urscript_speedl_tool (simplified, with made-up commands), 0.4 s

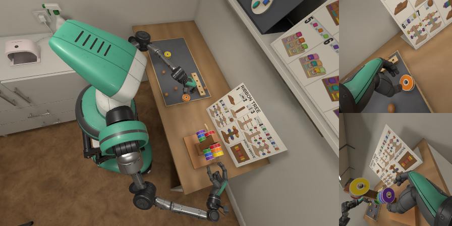R 351 856 106, -32 -4 95, 93 20 32, 61, tips 15 9 124, 23 85 125, 6 85 125, -10 40 66, -22 39 59. L 244 903 592, 1 100 -4, -96 0 -29, 30, tips 15 -25 125, 24 -69 125, 6 -69 125, -10 -40 66, -22 -39 60. Base. Camera 1783, 12 90 43, 99 -13 0

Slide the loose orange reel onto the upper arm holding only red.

right: speedl(in_tool([0.000, 0.000, 0.000, 0.00, 0.00, 0.00]), a=5)
right: rq_move(92)
right: set_thumb([0.000, 0.000, 0.000])
right: set_index([0.000, 0.000, 0.000])
right: set_middle([0.000, 0.000, 0.000])
right: set_ring([0.000, 0.000, 0.000])
right: set_little([0.000, 0.000, 0.000])
left: speedl(in_tool([0.017, 0.006, 0.021, 0.00, -0.07, -0.04]), a=5)
left: rq_move(100)
left: set_thumb([0.000, 0.031, 0.000])
left: set_index([0.000, -0.030, 0.000])
left: set_middle([0.000, -0.030, 0.000])
left: set_ring([0.000, 0.000, 0.000])
left: set_little([0.000, 0.000, 0.000])
set_base([0.000, 0.000, 0.000])
